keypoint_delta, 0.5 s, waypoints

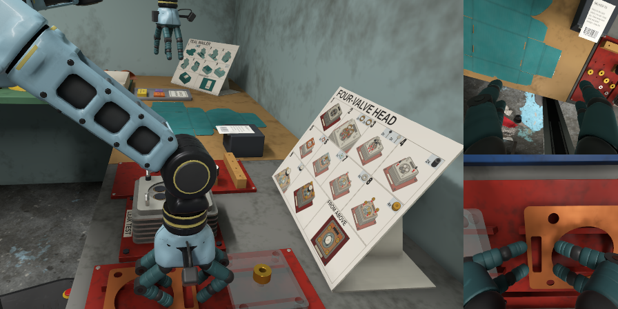R -46 399 382, 0 100 0, -98 0 -21, 33, tips 18 -24 109, 19 25 109, -19 24 109, -19 -24 110. L -197 123 1111, 0 100 0, 48 0 -88, 112, tips 19 66 131, 19 -66 131, -19 -66 131, -19 66 131. Base. Camera 1213, 3 38 92, 100 -7 0

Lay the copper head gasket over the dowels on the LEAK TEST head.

R500500500479500496520500504t500508497i500490496m500490496r500510496 L500500500 B500500500
